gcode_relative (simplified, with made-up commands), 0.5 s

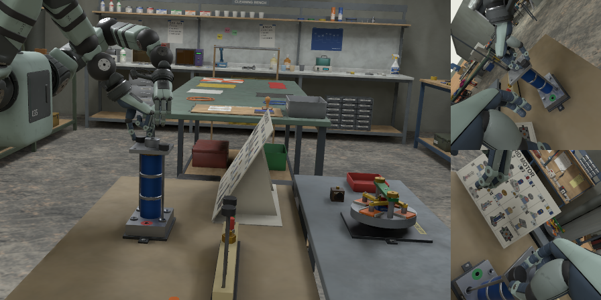R 397 -11 236, 0 -1 -100, 98 18 0, 10, tips 13 24 104, 12 56 105, 6 38 53, -8 36 47. L 412 174 251, 0 0 -100, -26 97 0, 52, tips 12 -7 105, 20 -71 105, 5 -71 105, -9 -34 55. Base. Camera 677 -1355 502, -4 98 -21, 100 5 4

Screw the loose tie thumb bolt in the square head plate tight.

T1 G91 G1 X0.4 Y0.6 Z-0.2 A-0.2 B-0.3 C-43.1 S0.0
T2 G91 G1 X0.5 Y0.0 Z-0.2 A0.0 B0.0 C0.0 S52.0
